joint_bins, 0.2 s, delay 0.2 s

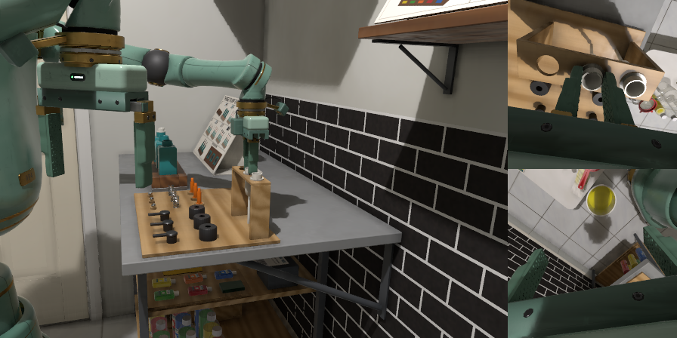R joints 57 61 -38 123 145 -150 44, 385 -314 257, -1 0 -100, -94 34 0, 110. L joints 82 19 -79 62 110 -107 -89, 589 141 157, 1 -1 -100, 26 -97 1, 23. Torso joints 363. Base. Camera 536 -784 375, 6 97 -23, 100 -6 3

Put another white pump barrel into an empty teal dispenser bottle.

128 128 128 128 128 128 128 255 142 131 123 134 145 118 137 1 128 128 128 128
